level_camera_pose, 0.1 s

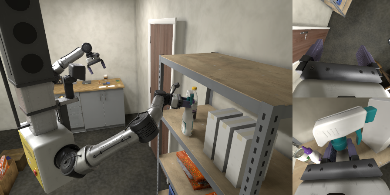R 244 432 992, 98 17 -8, -8 0 -100, 32. L -366 323 1380, 40 91 -11, -80 29 -53, 94. Base. Camera 631, 0 37 93, 100 1 0
R561608498598517492492500400032 L409581595540591489420529447094 B500500500

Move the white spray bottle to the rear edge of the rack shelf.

R561604498598517492492500400000
